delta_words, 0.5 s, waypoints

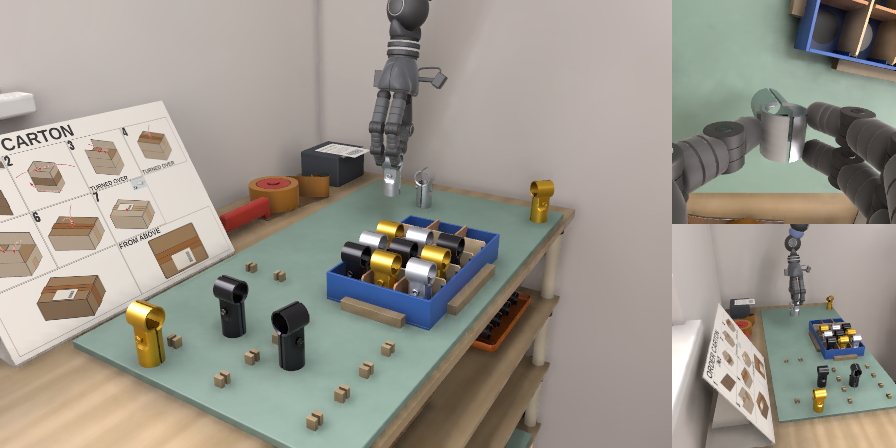R 103 314 1118, -10 97 -22, -41 -24 -88, 28, tips 0 -26 177, 15 25 178, -15 24 178. Base. Camera 470, 0 38 93, 100 1 0

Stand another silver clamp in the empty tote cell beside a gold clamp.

R right 9 up 10 near 118 cw 7 close 15t500513496i500490497m500489497 B500500500
